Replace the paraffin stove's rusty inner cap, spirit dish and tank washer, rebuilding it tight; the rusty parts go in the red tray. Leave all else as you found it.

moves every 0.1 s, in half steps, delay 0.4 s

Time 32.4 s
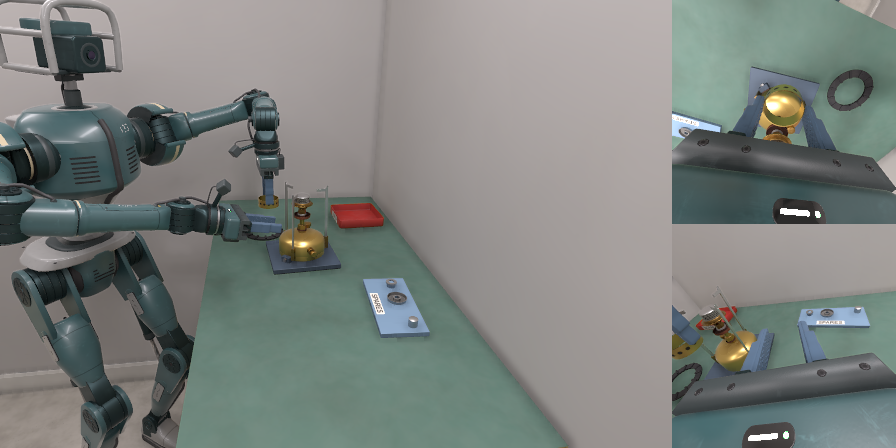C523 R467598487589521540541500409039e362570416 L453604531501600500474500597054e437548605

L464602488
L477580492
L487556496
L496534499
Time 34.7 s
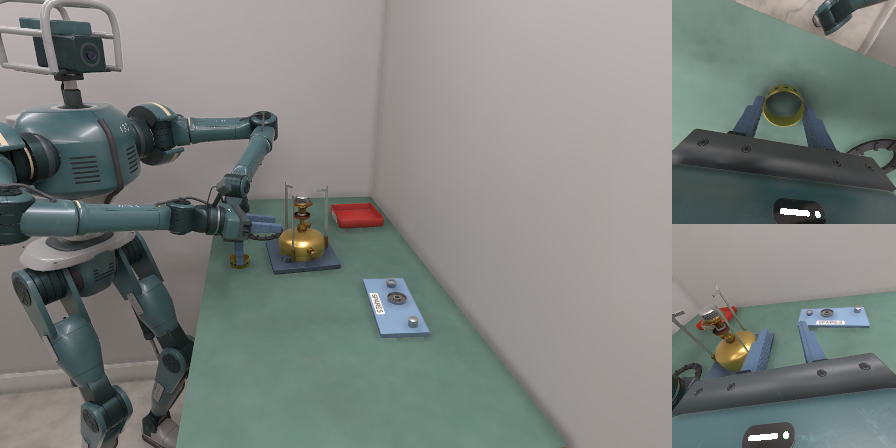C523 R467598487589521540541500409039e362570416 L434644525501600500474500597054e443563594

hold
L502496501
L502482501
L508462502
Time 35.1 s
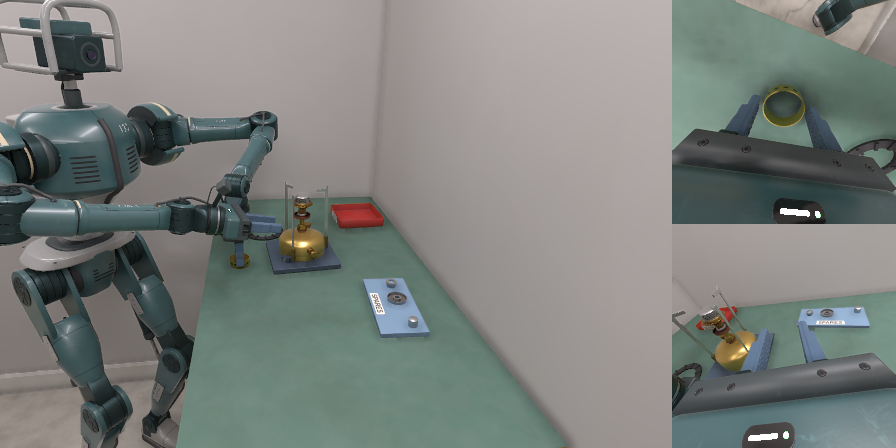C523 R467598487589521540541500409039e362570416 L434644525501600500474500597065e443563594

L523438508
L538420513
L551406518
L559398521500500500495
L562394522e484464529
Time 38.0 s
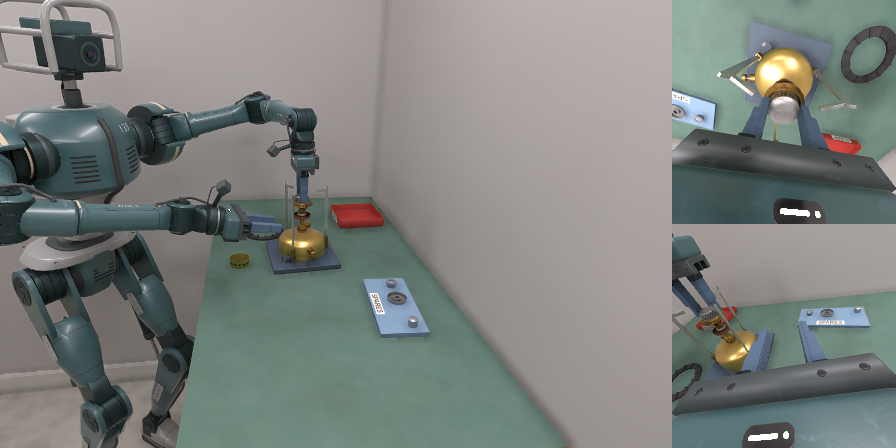C523 R467598487589521540541500409039e362570416 L477602540500600500474500597040e438550604

hold
L500486500
L500468500
L501446504
L504434514
L509446534
L516470552
L525510567
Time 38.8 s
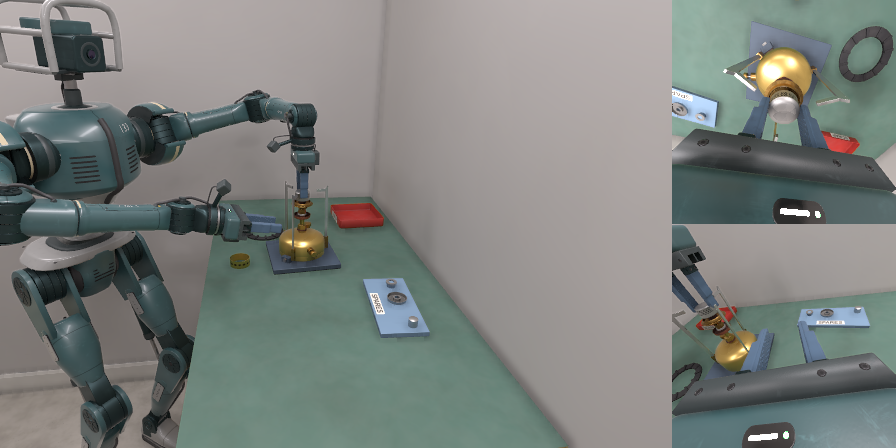C523 R467598487589521540541500409039e362570416 L478598540500600500474500597040e438549604

L531546573
L538578571e488528536
L542594566
L543602562
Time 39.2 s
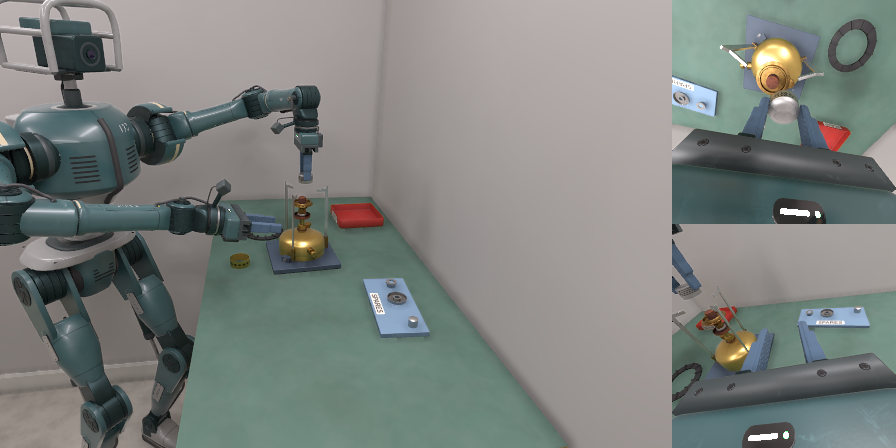C523 R467598487589521540541500409039e362570416 L480589548500600500474500597040e436547607

L542606559
L540608557
L539606554
L536604550
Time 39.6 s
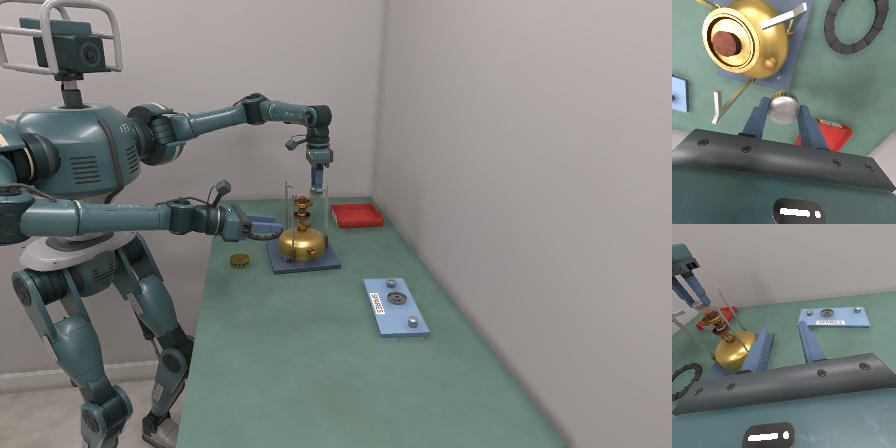C523 R467598487589521540541500409039e362570416 L488606563500600500474500597040e434553614

L533598545
L524578532
L515554519e507516490
L506534508e504504493
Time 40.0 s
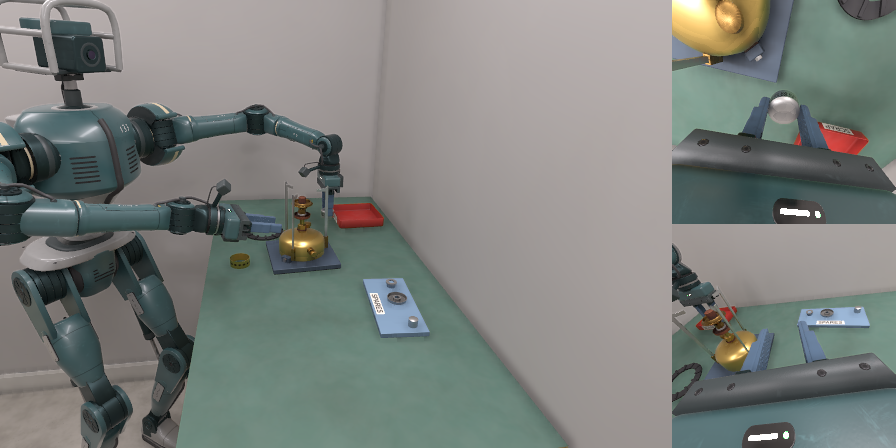C523 R467598487589521540541500409039e362570416 L496628575500600500474500597040e434561616

L501520502
hold
hold
L500502500500500500513
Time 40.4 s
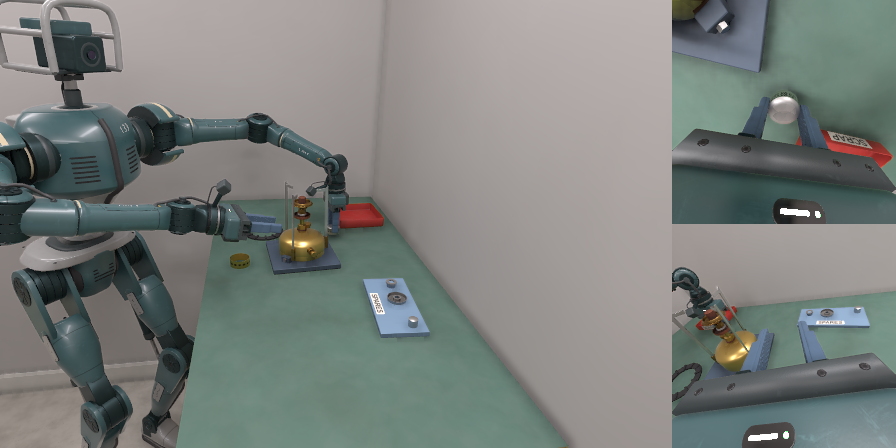C523 R467598487589521540541500409039e362570416 L501644581500600500474500597040e436567613

hold
hold
hold
L501496498
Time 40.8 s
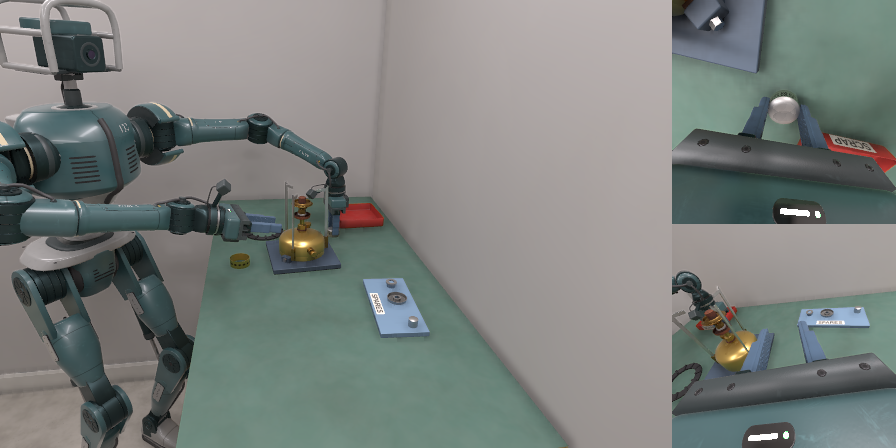C523 R467598487589521540541500409039e362570416 L501645581500600500474500597040e436567612

L501482498
L499466498
L489448489
L480434474500500500496
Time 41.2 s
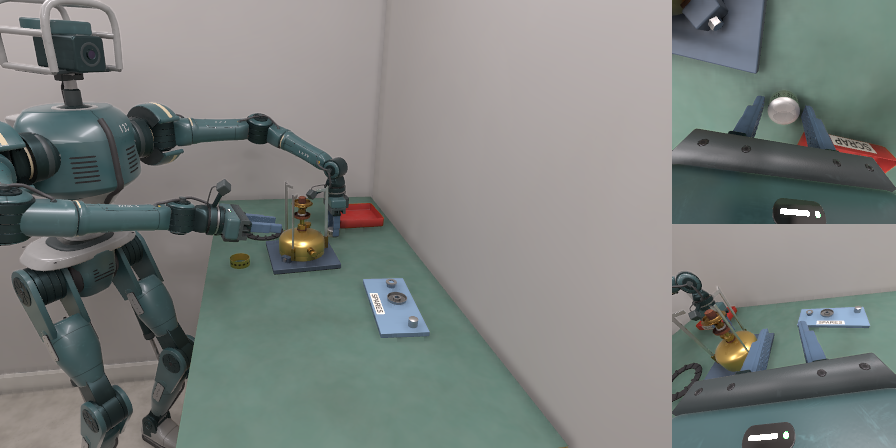C523 R467598487589521540541500409039e362570416 L501645581500600500474500597053e436568612

L470420458
L464410450500500500492
L460404443
L457404440499500502493
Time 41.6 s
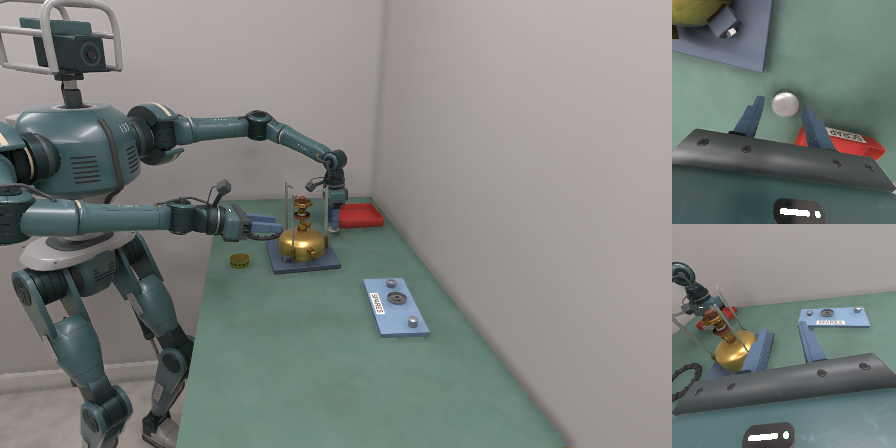C523 R467598487589521540541500409039e362570416 L500637580501600500474500597053e436565614

L455406438
L456410436499500502496e502464484
L457418430e508460473
L458430426
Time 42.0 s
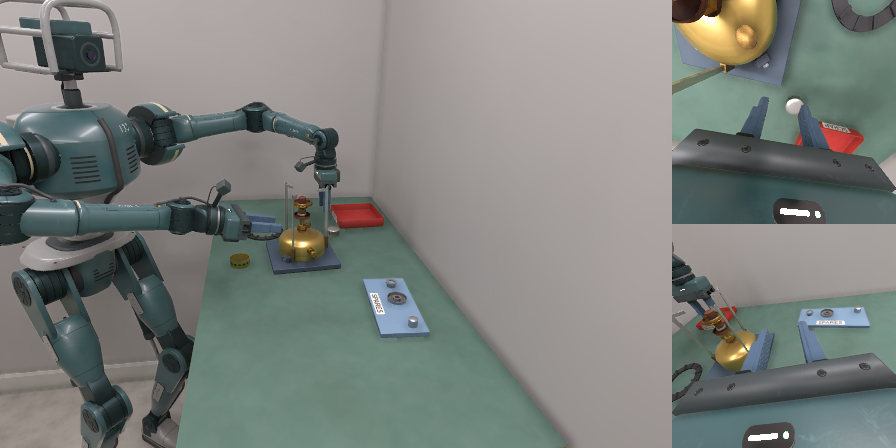C523 R467598487589521540541500409039e362570416 L492618569501600500474500597038e434559616

L465458424
L474486428
L484514448
L491530466
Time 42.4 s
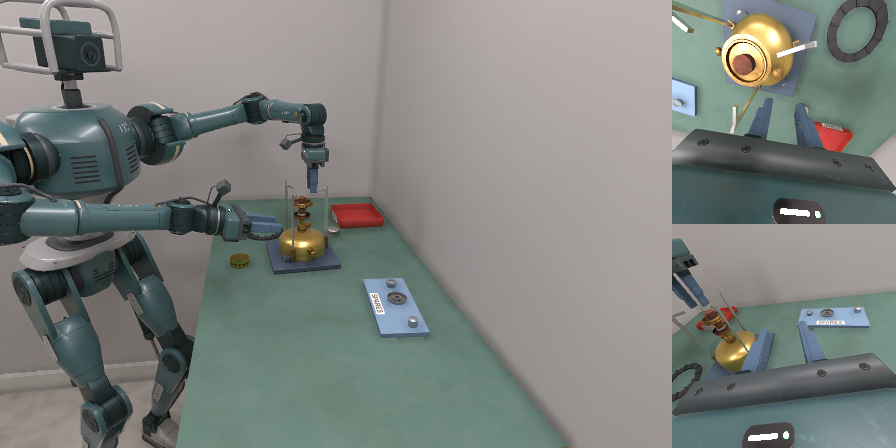C523 R467598487589521540541500409039e362570416 L483599554500600500474500597031e434552613

L496536484
L499532496
L500518500
L500506500500502500469
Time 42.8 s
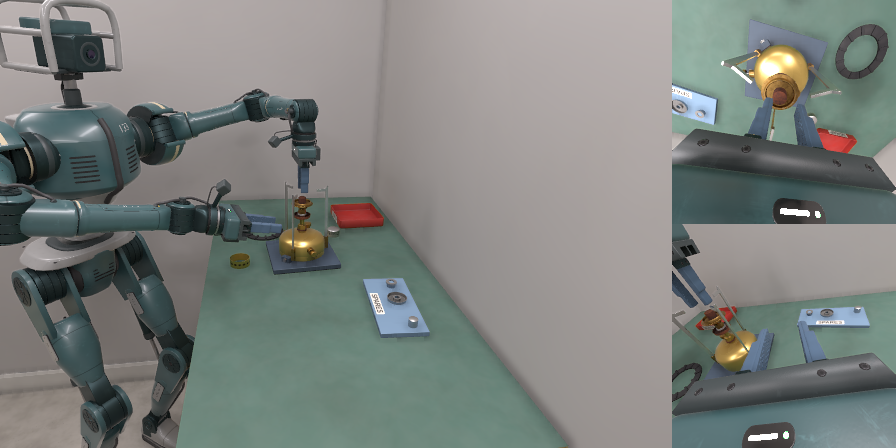C523 R467598486589521540541500409039e362570416 L478598541500600500474500597031e438549605

L500500500
hold
hold
hold
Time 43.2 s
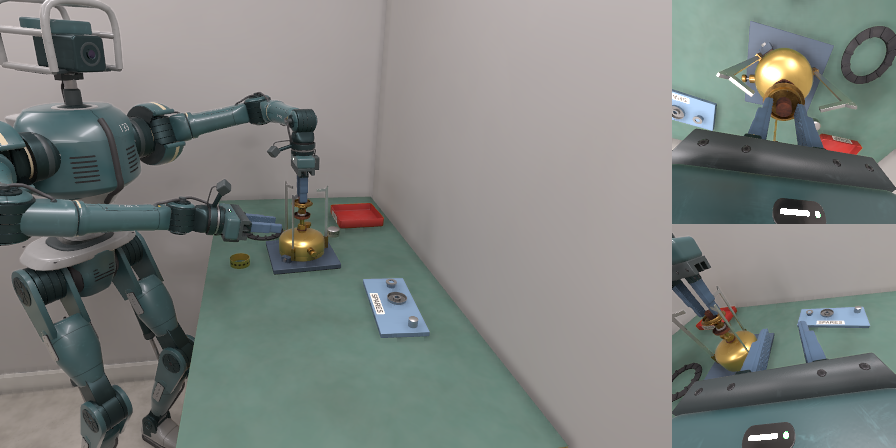C523 R467598487589521540541500409039e362570416 L477603540500600500474500597031e438551604

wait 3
L500486500
L501470502
L505458512
L511460528
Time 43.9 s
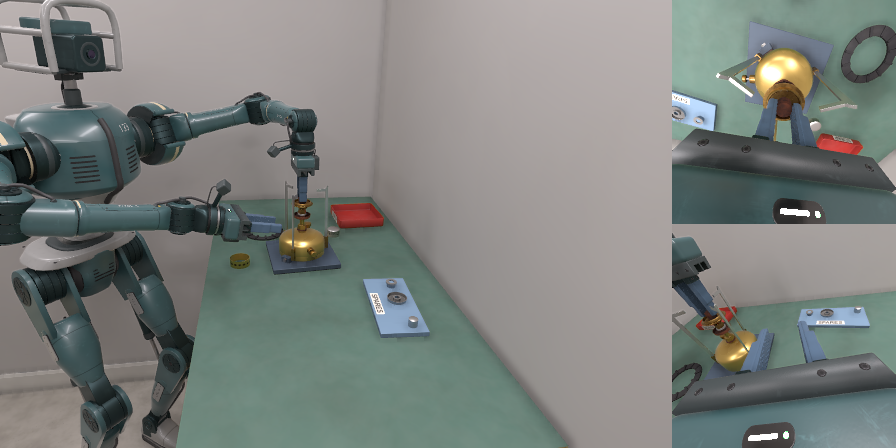C523 R467598487589521540541500409039e362570416 L477603540500600500475500597020e439551604

L519476557500498500500e486492529
L530500585
L537522604500496500500
L540538611
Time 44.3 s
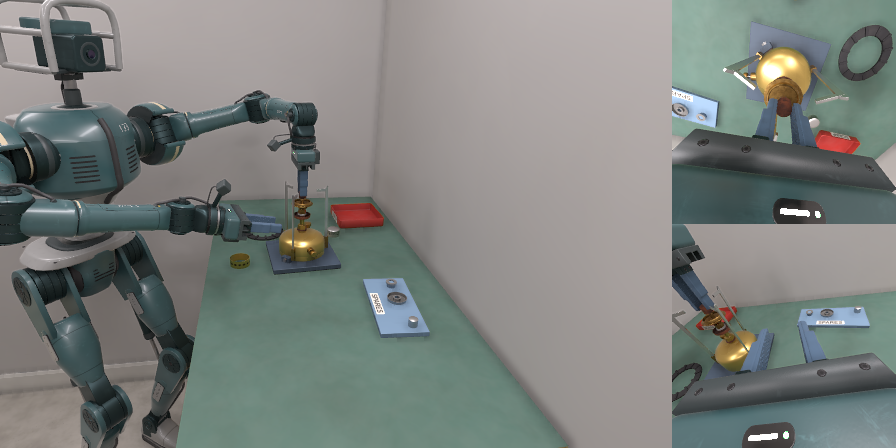C523 R467598487589521540541500409039e362570416 L478598541500600500475500597020e438549604

L538546608501496498500
L537552606501494498500
L539554606502494501500
L539556606502494501500
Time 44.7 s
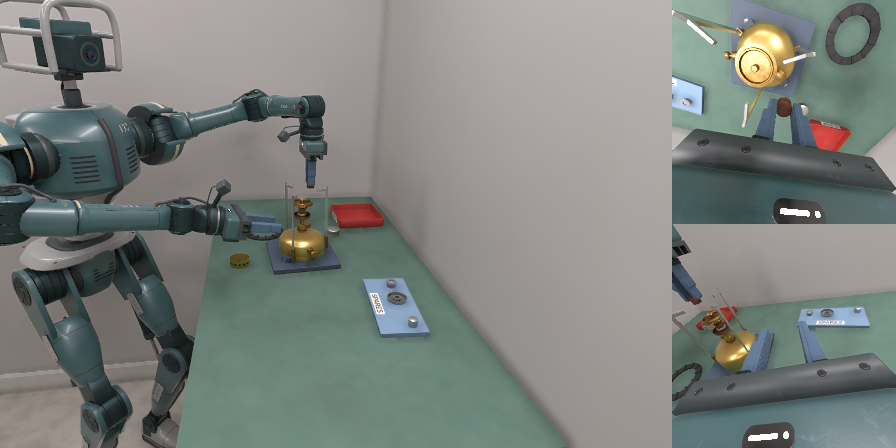C523 R467598487589521540541500409039e362570416 L484597557500600499473501596020e434551613

L537558604e486514519
L537558604501496498500
L537558604501494498500
L535560603500494500500
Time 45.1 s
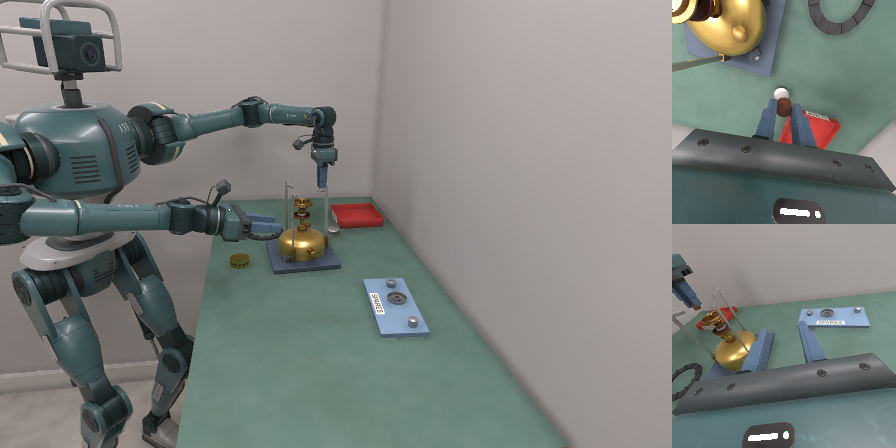C523 R467598487589521540541500409039e362570416 L492607580500600500470500595020e429557622

L535560599
L535558591
L526550570501498498500
L517538544
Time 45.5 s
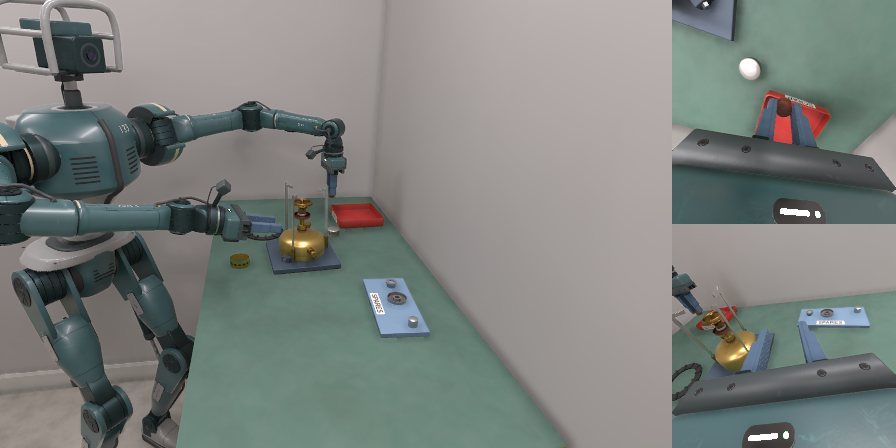C523 R467598487589521540541500409039e362570416 L499620603500600500466500594020e428561625

L509520519
hold
hold
L500498500
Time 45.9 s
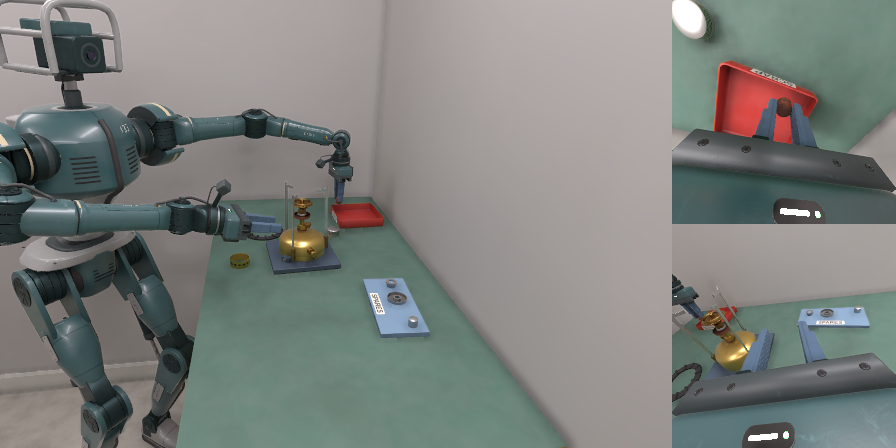C523 R467598487589521540541500409039e362570416 L506632622500600500464500593020e431566621

hold
L500504500
L504520499
L506536500
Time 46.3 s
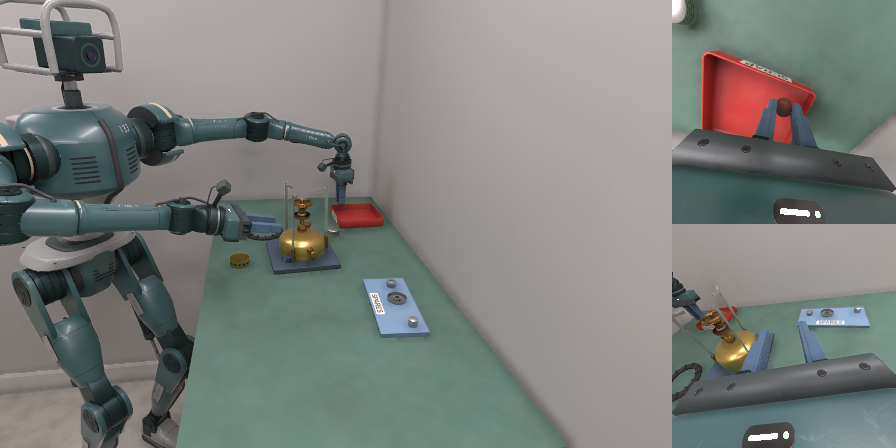C523 R467598487589521540541500409039e362570416 L507634624500600500464500593020e433567619

L504542499
L502538499
L500528500
L500516500
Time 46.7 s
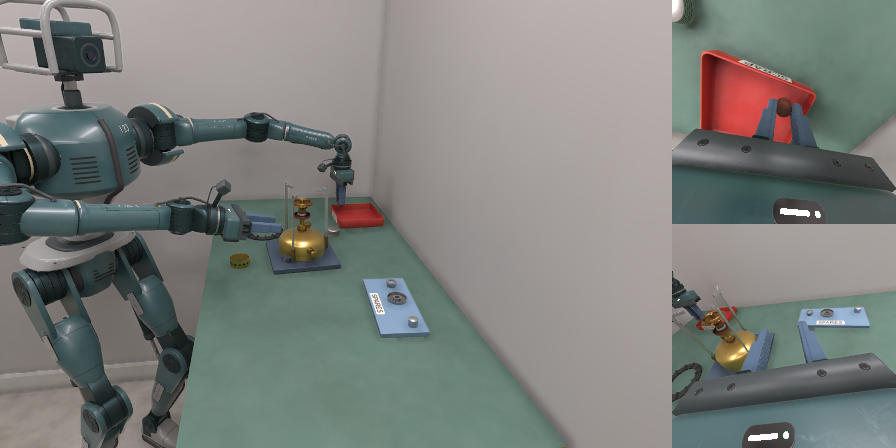C523 R467598487589521540541500409039e362570416 L507636625500600500464500593020e433568618

L500508500
hold
hold
hold
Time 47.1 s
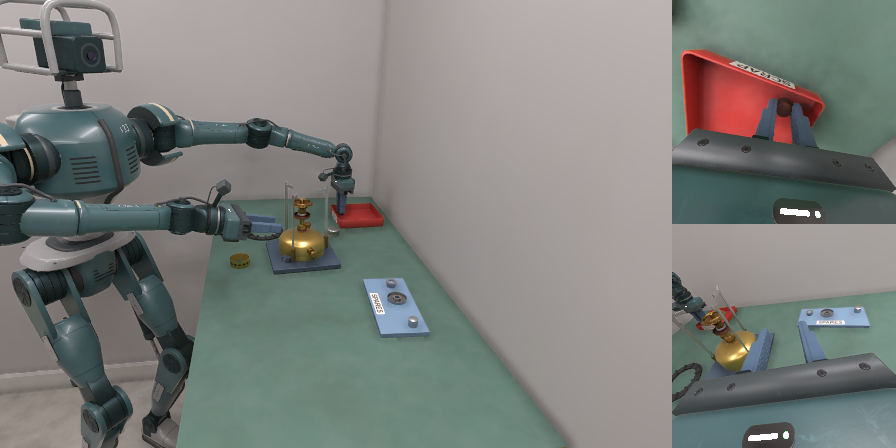C523 R467598487589521540541500409039e362570416 L508644624500600500464500593020e435572615

L500502500
hold
hold
hold
L500500500
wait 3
R494508521 L500500500500500500511
R485516546 L500498500
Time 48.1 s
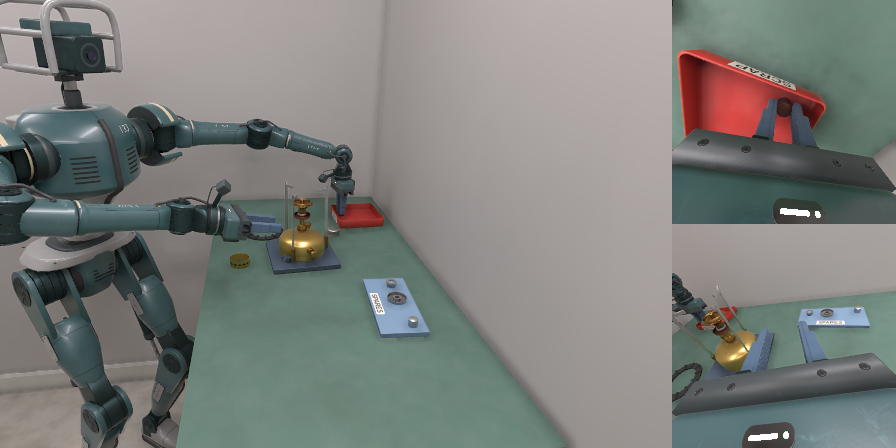C523 R467598487589521540541500409039e362570416 L508644624500600500464500593020e435572614

R478526571 L500482500
R475530589 L499462498500502500500
R476538601 L495434488500506500500
R479540606 L489414472500510500500
R486544610501498498500 L481406451500518500500
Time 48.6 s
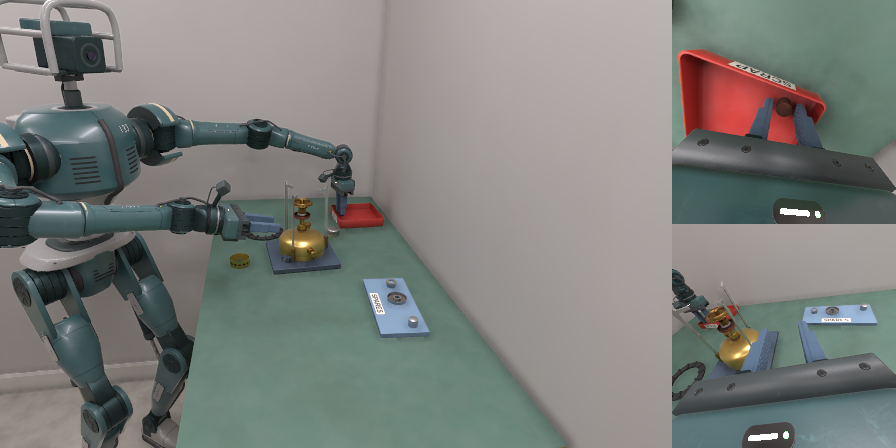C523 R465600493589521540541500409039e364572417 L508644624500600500464500593031e435572615

R497546607 L474412430500528500495
R514546597 L468426414499538502500
R530544585502500501500 L462436404499546502493
R538536558 L459446395500552500500
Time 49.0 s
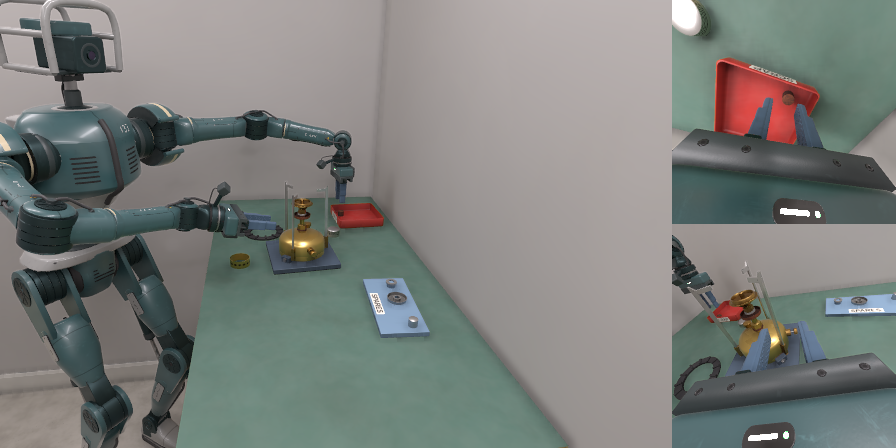C523 R460609514589521541541500409039e372580427 L506629620501600500469500595031e432566620

R537524531 L457454393500554500496
R524510509 L458460391499554502500e508480486
L458464389499554502497e512476479
L457464388499554502500
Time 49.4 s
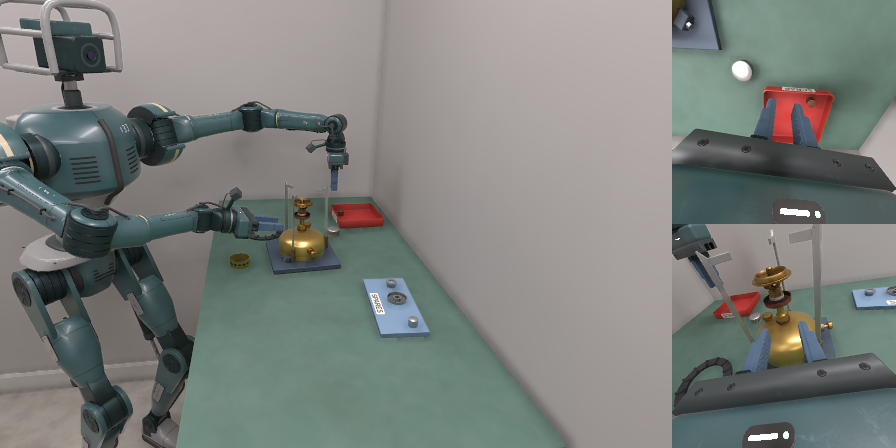C523 R464618534589520541542501409039e380590444 L499614602501600500498500600023e428561625

L457466388499552502500
R500500500 L458468389499548502500
L460472389500542500500
L462480390500530500500
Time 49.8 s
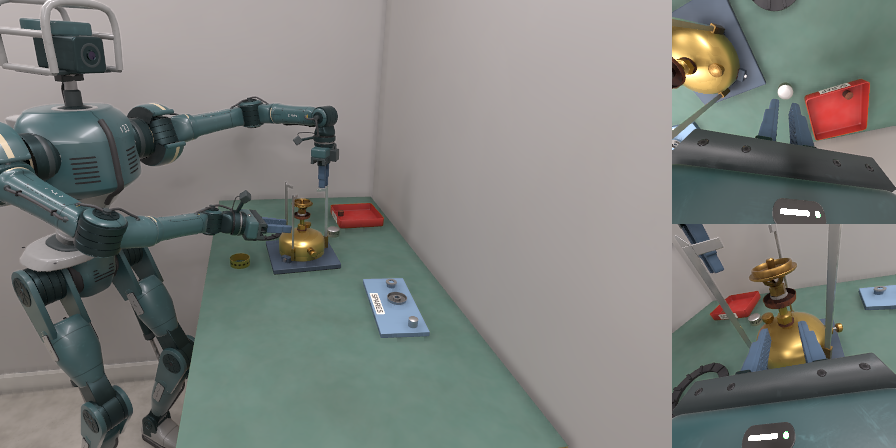C523 R468620536589520541542501409039e382593451 L490605578501600500537499593016e429557623

L466492397499520502500e525480441
L478510423498510501500e516486457
L486524453498504499500
L493532479
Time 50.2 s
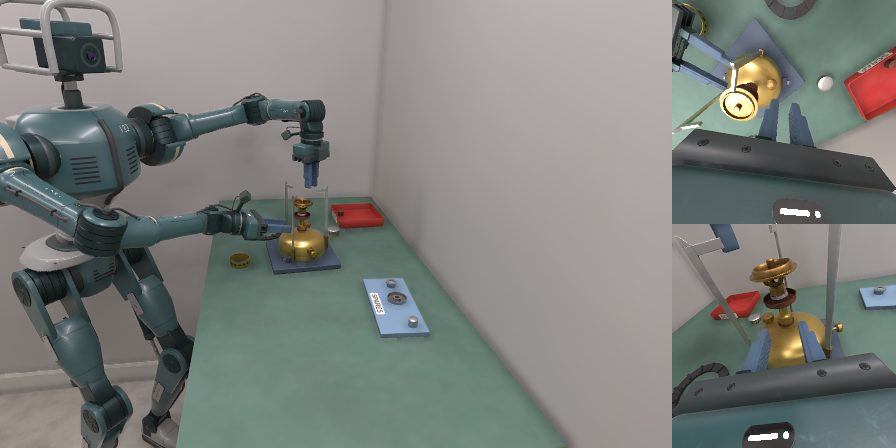C523 R468620536589520541542501409039e382592451 L482598554501600501566499575016e434553614

L499532496
L502520501
hold
hold
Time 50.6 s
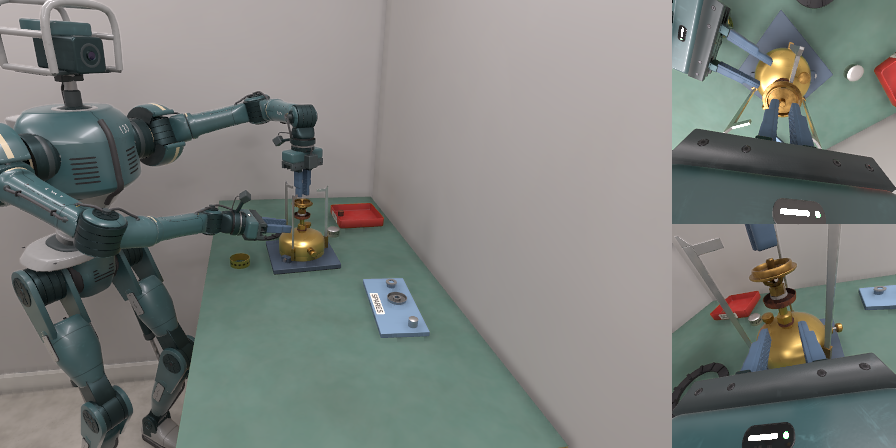C523 R468620536589520541542501409039e382592451 L477601540500600500571500571016e438550604

R517500505 L500500500500500500484
R534502512 L500500500
R541502518
R539500517
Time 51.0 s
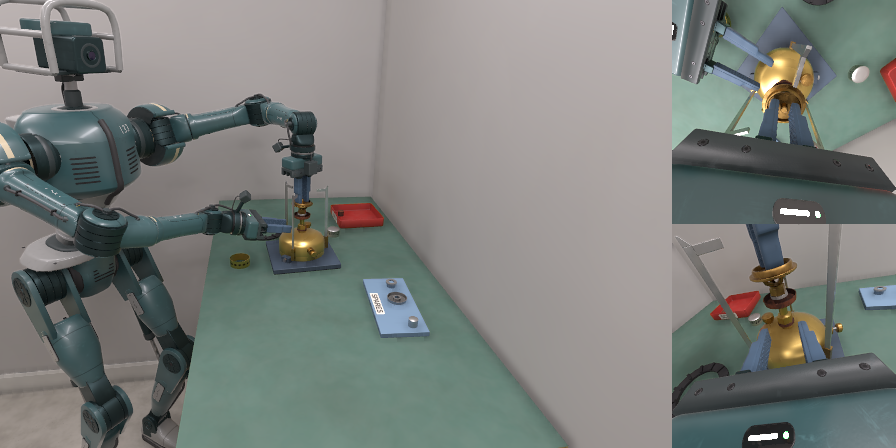C523 R468620536589520541542501409039e382592451 L478605540500600500571500571016e439552604

R530500512
R521500508500500500461
hold
hold
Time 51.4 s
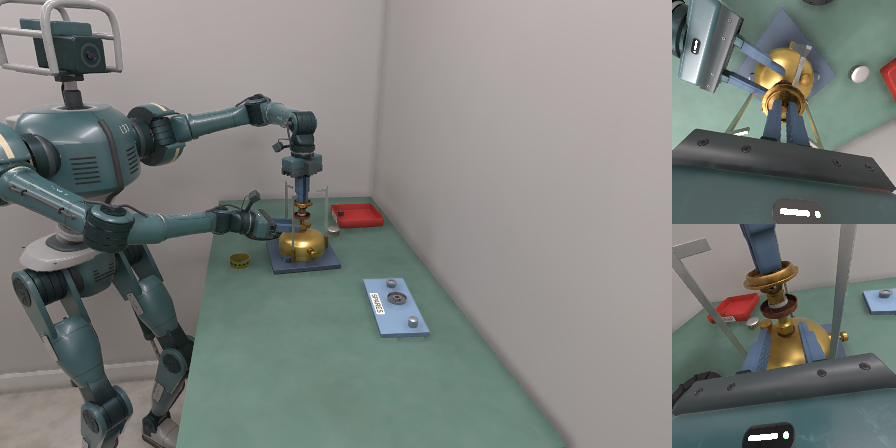C523 R474621539589520541542501409039e383592455 L478604540500600500571500571008e439552604

hold
hold
hold
R502498501500498500500 L500500500500494500500
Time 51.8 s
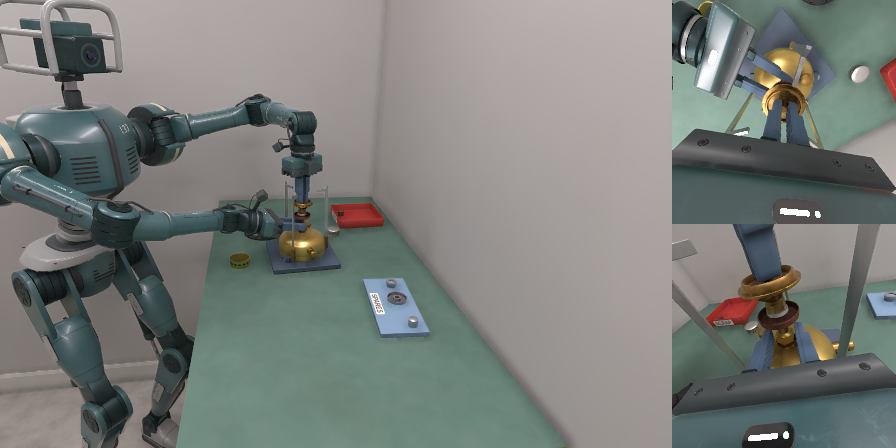C523 R478621541589520541542501409025e384592460 L478604540500600500571500571008e439552604

L500500500500452500500
L500500500500408500500
L500500500500382500500
L500500500500376500500e498490499
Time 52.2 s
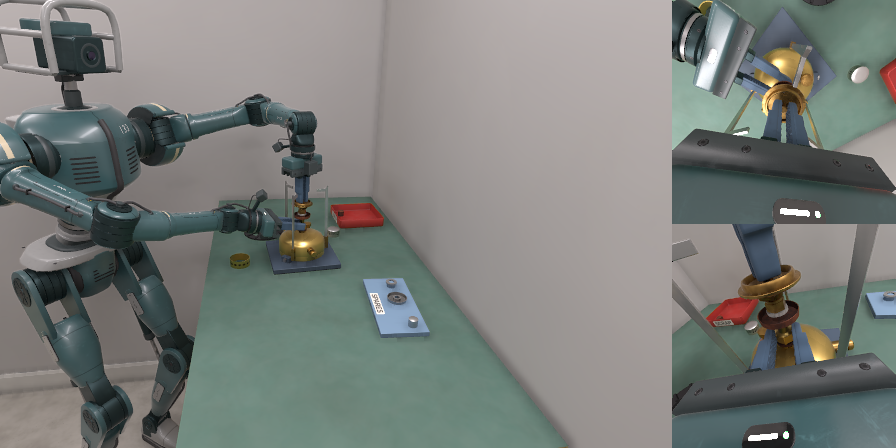C523 R478621540589520541541501409022e384592460 L478604540500600500570500571008e439552604

L500500500500378500500
L500500500500378500500
L500500500500378500500
L500500500500378500500e498490499
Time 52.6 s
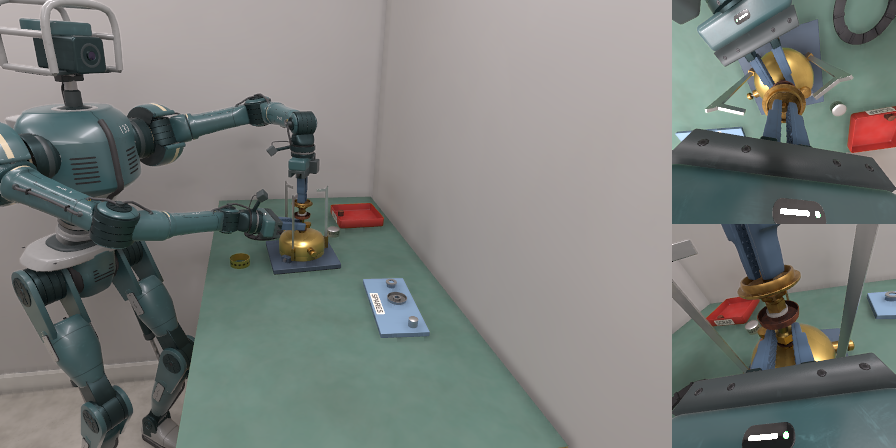C523 R478621540589520542542501409022e384592460 L478604540500600500511500599008e439552604

L500500500500378500500
L500500500500378500500
L500500500500378500500e499490498
L500500500500378500500
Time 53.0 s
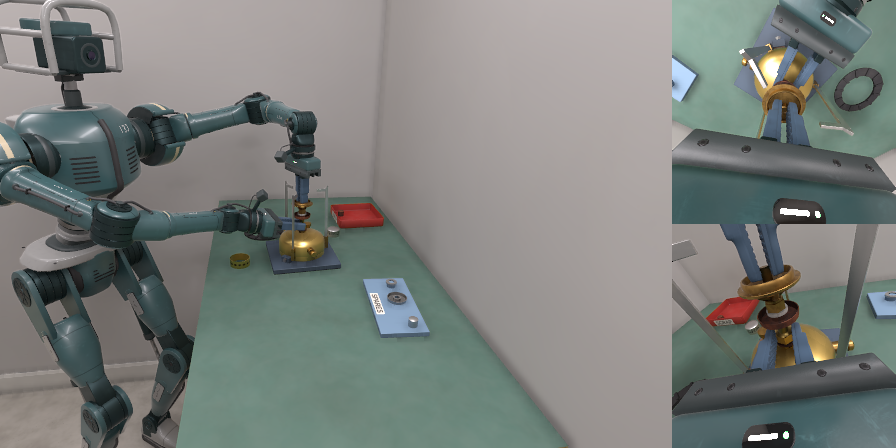C523 R478621540589520542542501409022e384592460 L478604540500600500430500571008e438550604

L500500500500376500500
L500500500500378500500
L500500500500378500500e497488497
L500500500500378500500
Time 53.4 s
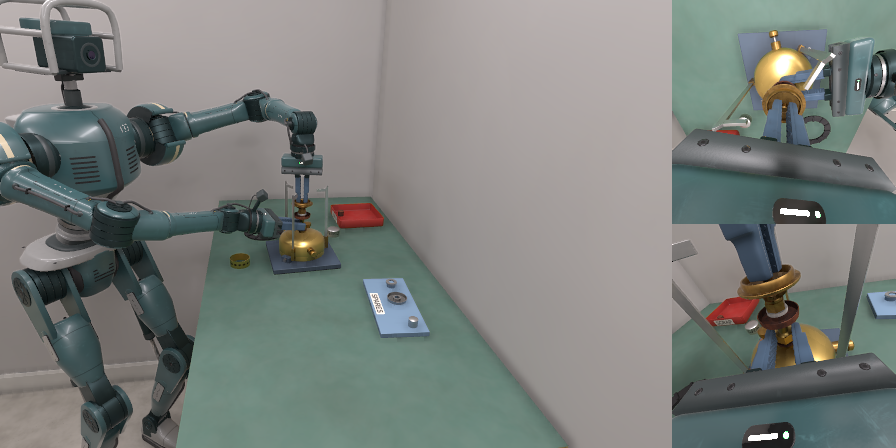C523 R478621540589520542542501409022e384592460 L478604540500600500400500490008e438548604

L500500500500378500500
L500500500500376500500
L500500500500376500500e497484495
L500500500500378500500
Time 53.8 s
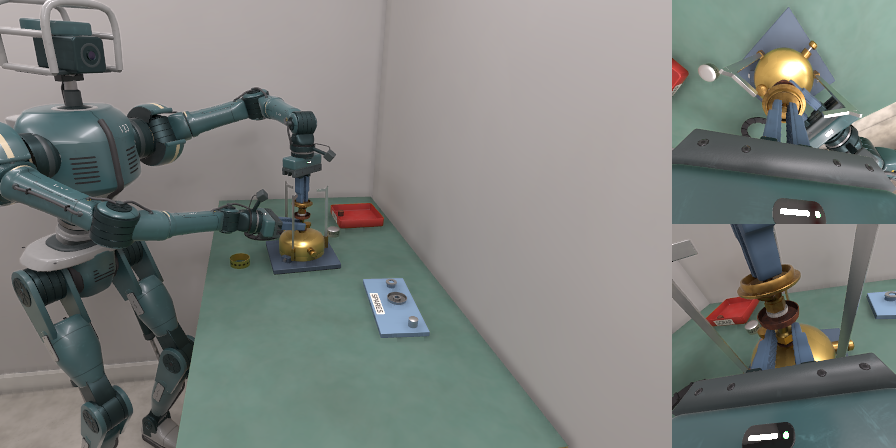C523 R478621540589520542542501409022e384592460 L478604540500600500445500416008e438547603

L500500500500380500500
L500500500500378500500
L500500500500378500500
L500500500500376500500e497486495
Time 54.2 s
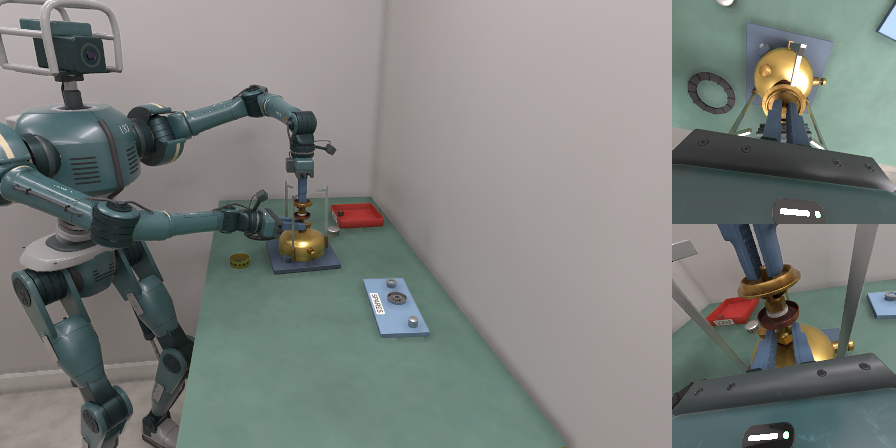C523 R478621540589520542542501409022e385592460 L478604540501600500531500405008e437544603

L500500500500378500500
L500500500500384500500
L500500500500426500500
L500500500500472500500
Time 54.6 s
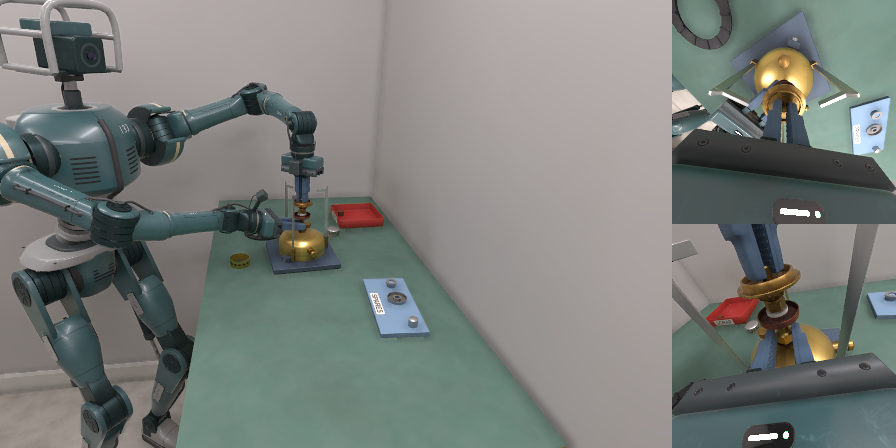C523 R478621540589520542542501409022e385592460 L478604540501600500593500464008e437543602

hold
hold
L500500500500550500510
L500500500500600500506e502506501
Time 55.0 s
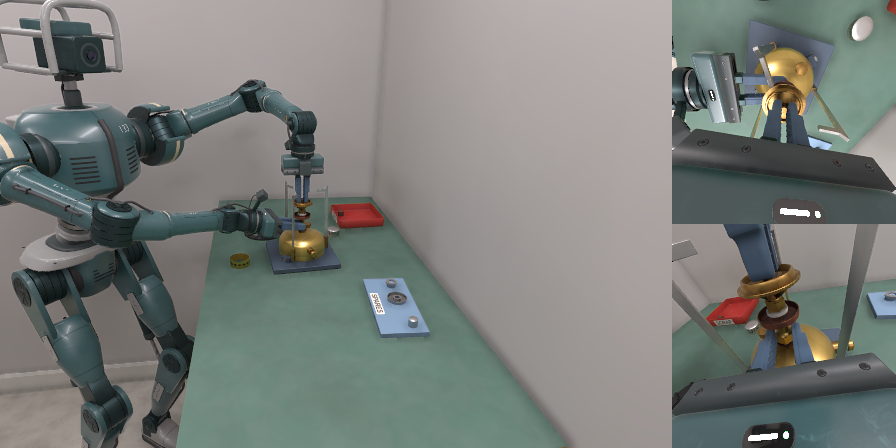C523 R478621540589520542542501409022e384592460 L478604540500600500596500529008e436540602

L500500500500620500500
L500500500500622500500
L500500500500620500500
L500500500500620500500e501506502
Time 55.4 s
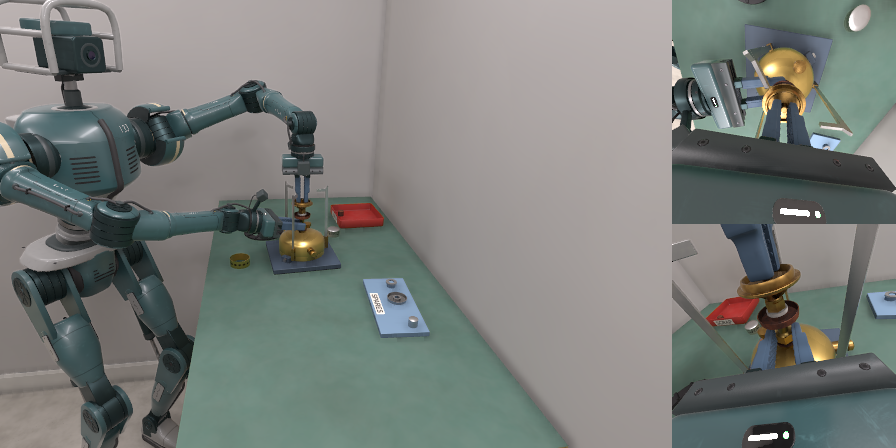C523 R478621540589520542542501409022e384592460 L478604540500600500600500506014e436541602

L500500500500622500500
L500500500500622500500
L499500502500622500500
L500500500500622500500
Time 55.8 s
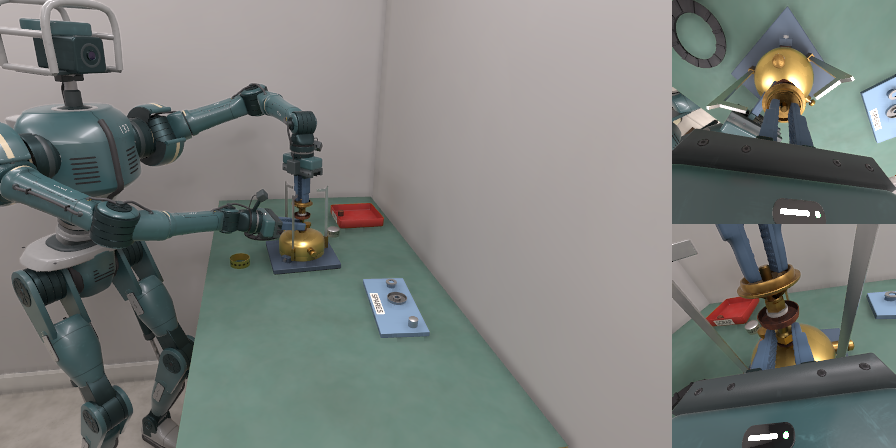C523 R478621540589520542542501409022e385592460 L478604540500600500569500427014e437543602

L500500500500622500500e502506501
L500500500500620500500
L500500500500622500500
L500500500500620500500
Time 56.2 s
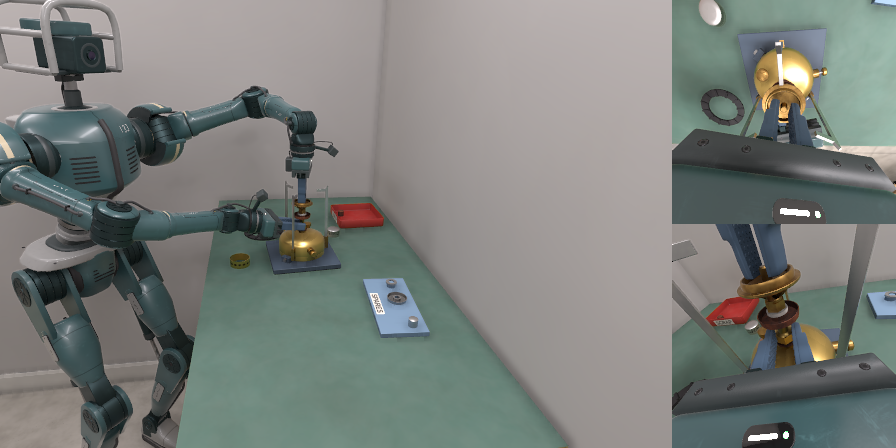C523 R478621540589520542542501409022e385592460 L478604540500600500486500401014e437545603

L502500501500622500500e499504504
L500500500500622500500
L500500500500622500500
L500500500500622500500
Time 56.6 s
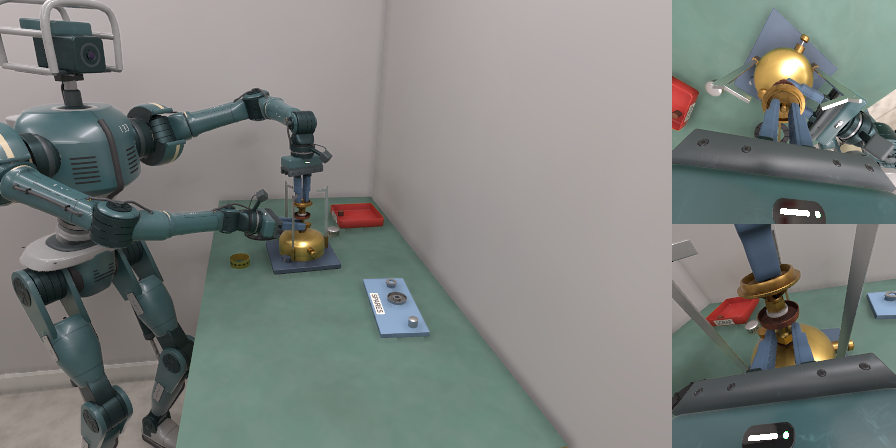C523 R478621540589520542542501409022e384592460 L478604540500600500415500448014e438547603

L500500500500622500500e502506499
L500500500500622500500
L500500500500622500500
L499500502500622500500e499502502
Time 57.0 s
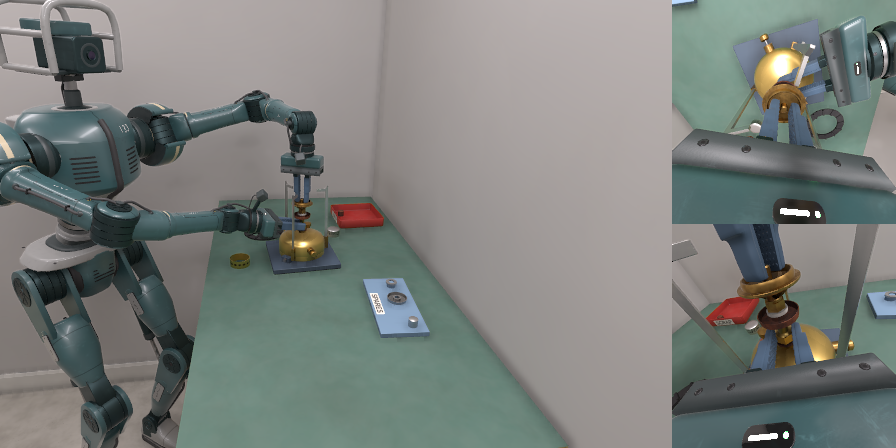C523 R478621540589520542542501409022e385592460 L478604540500600500406500533014e438549604

L500500500500620500500
L500500500500604500486
L500500500500524500500
L500500500500434500500
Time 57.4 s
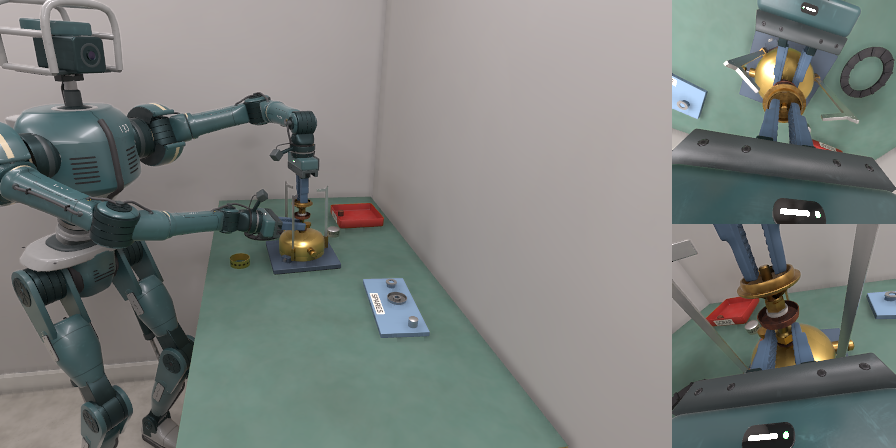C523 R478621540589520542542501409022e385592460 L478604540501600500467500594014e438551604

L500500500500386500500e499490498
L500500500500378500500
L500500500500378500500
L500500500500376500500
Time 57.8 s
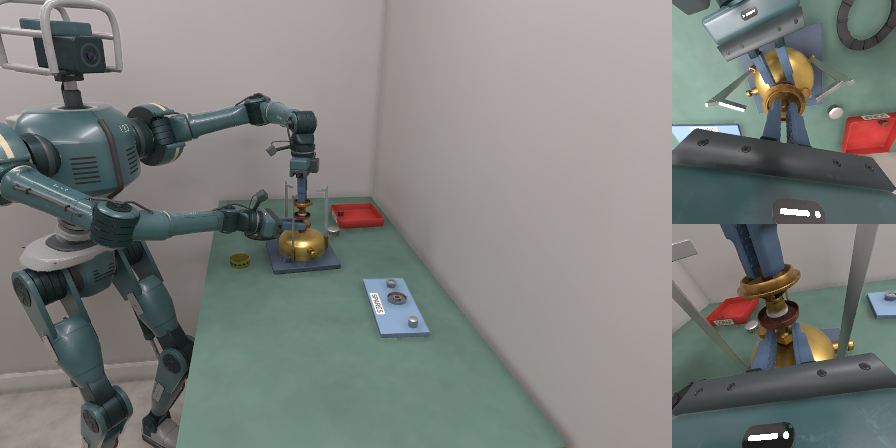C523 R478621540589520542542501409022e385592460 L478604540500600500507500600009e438551604

L500500500500378500500e499490498
L500500500500376500500
L500500500500376500500
L500500500500378500500e499490498
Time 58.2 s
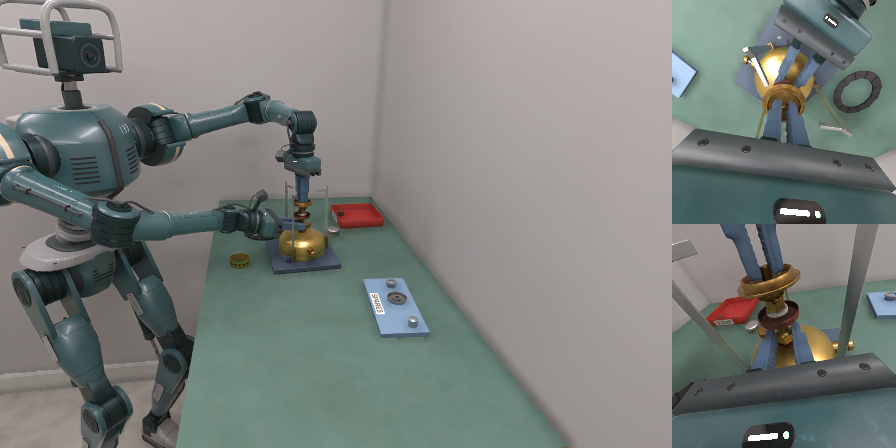C523 R478621540589520542542501409022e385592460 L478604540501600500427501569008e438550604

L500500500500378500500
L500500500500378500500
L500500500500378500500
L500500500500378500500e497488497
